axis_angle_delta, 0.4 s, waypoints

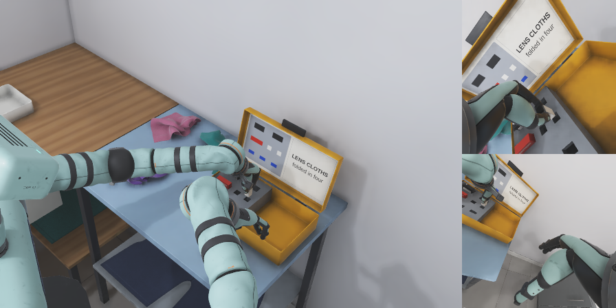R 515 -59 1083, 0 0 -100, 100 0 0, 81, tips 13 -10 103, 18 89 104, 3 90 105. L 702 229 904, -1 0 -100, -92 -40 1, 4, tips 13 -28 104, 13 -51 105, 5 -38 53. Base. Camera 159 -637 1910, 36 66 -65, 90 -44 6

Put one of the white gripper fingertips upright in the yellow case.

right position: 0.0 0.0 0.0
left position: 0.0 -0.1 -1.4; rotation: -0.44 -0.87 -0.23 0.3; gripper: 0.0; thumb: 0.2 -1.5 -0.5; index: 0.3 1.6 -0.6; middle: 0.0 0.0 0.0
base: 0.0 0.0 0.0
